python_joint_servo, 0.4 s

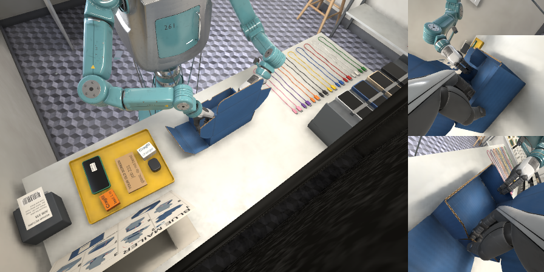R joints 62 36 -69 101 62 -63 -36, 496 -109 44, 26 -20 -95, 4 98 -20, 0, tips 14 38 123, 21 50 124, 4 51 124. L joints 31 26 -24 101 69 -74 -65, 485 113 56, 25 -18 -95, -1 98 -19, 3, tips 14 -36 124, 19 -54 125, 5 -55 126. Torso joints 265. Base. Camera 892 -429 890, -38 32 -87, 56 83 6
right.servo_j([1.081, 0.632, -1.204, 1.766, 1.087, -1.108, -0.620])
right.gripper.move(0.000)
right.move_thumb(0.014, 0.038, 0.123)
right.move_index(0.021, 0.050, 0.124)
right.move_middle(0.004, 0.051, 0.124)
left.servo_j([0.541, 0.455, -0.414, 1.760, 1.209, -1.288, -1.127])
left.gripper.move(0.003)
left.move_thumb(0.014, -0.036, 0.124)
left.move_index(0.019, -0.054, 0.125)
left.move_middle(0.005, -0.055, 0.126)
torso.move(0.265)
base.move(0.000, 0.000, 0.000)

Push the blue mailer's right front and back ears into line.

right.servo_j([1.076, 0.632, -1.210, 1.758, 1.087, -1.106, -0.624])
right.move_thumb(0.014, 0.037, 0.124)
right.move_index(0.021, 0.052, 0.124)
right.move_middle(0.004, 0.053, 0.124)
left.servo_j([0.541, 0.456, -0.412, 1.763, 1.210, -1.289, -1.124])
left.gripper.move(0.000)
left.move_thumb(0.021, -0.064, 0.111)
left.move_index(0.020, -0.034, 0.115)
left.move_middle(0.005, -0.044, 0.121)
